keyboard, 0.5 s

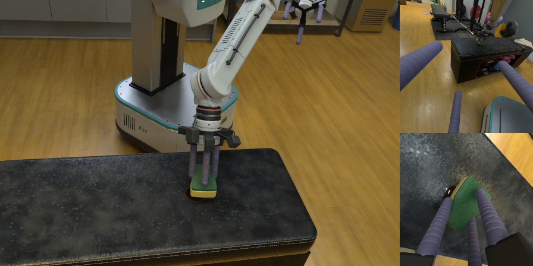R 77 691 665, 1 90 -44, 3 -44 -90, 52. L 411 497 1251, -27 25 -93, -91 -38 16, 116. Camera 1207, 6 63 77, 100 -10 0

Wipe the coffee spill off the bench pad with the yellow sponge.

R> s1 x2
